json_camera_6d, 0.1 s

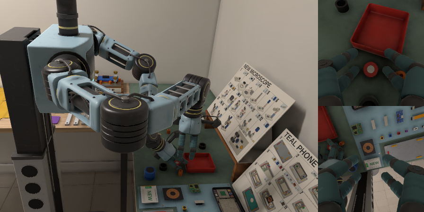R 88 141 853, -8 89 46, -13 44 -89, 38, tips 19 -27 131, 19 27 131, -19 27 131, -19 -27 131. L 84 228 1109, 60 54 59, 39 44 -81, 44, tips 19 30 131, 19 -30 131, -19 -30 131, -19 30 131. Base. Camera 1530, 7 -89 -46
{"right": {"position": [0.088, 0.141, 0.853], "rotation": [0.989, 0.127, -0.078, -0.127, 0.445, -0.887], "gripper": 0.038, "thumb": [0.019, -0.027, 0.131], "index": [0.019, 0.027, 0.131], "middle": [-0.019, 0.027, 0.131], "ring": [-0.019, -0.027, 0.131]}, "left": {"position": [0.084, 0.228, 1.109], "rotation": [0.700, -0.712, -0.058, 0.385, 0.445, -0.809], "gripper": 0.044, "thumb": [0.019, 0.030, 0.131], "index": [0.019, -0.030, 0.131], "middle": [-0.019, -0.030, 0.131], "ring": [-0.019, 0.030, 0.131]}, "base": [0.000, 0.000, 0.000]}

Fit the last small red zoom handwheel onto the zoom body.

{"right": {"position": [0.088, 0.141, 0.853], "rotation": [0.989, 0.127, -0.078, -0.127, 0.445, -0.887], "gripper": 0.038, "thumb": [0.019, -0.027, 0.131], "index": [0.019, 0.027, 0.131], "middle": [-0.019, 0.027, 0.131], "ring": [-0.019, -0.027, 0.131]}, "left": {"position": [0.085, 0.228, 1.110], "rotation": [0.700, -0.712, -0.057, 0.384, 0.443, -0.810], "gripper": 0.044, "thumb": [0.019, 0.030, 0.132], "index": [0.019, -0.030, 0.131], "middle": [-0.019, -0.030, 0.131], "ring": [-0.019, 0.030, 0.131]}, "base": [0.000, 0.000, 0.000]}
